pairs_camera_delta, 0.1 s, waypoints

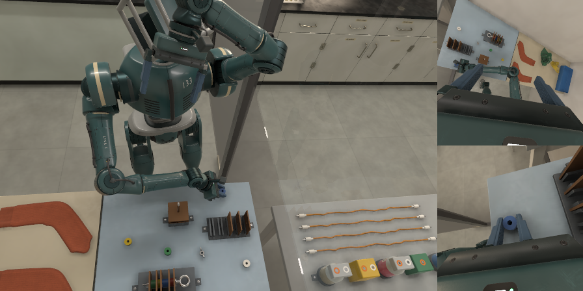R 17 200 1244, 54 37 75, 15 84 -52, 26. L -114 -123 668, -30 87 38, -88 -9 -47, 110. Base. Camera 1153, 12 -55 -83

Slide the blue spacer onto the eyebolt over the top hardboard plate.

R: position x=+1 y=-5 z=-8 rotation rx=-0.1 ry=+0.0 rz=+0.0 grip=-26 | L: position x=+1 y=+0 z=+0 rotation rx=-0.5 ry=-0.1 rz=+0.0 | base forward=+0 left=+0 turn_left=+0.0
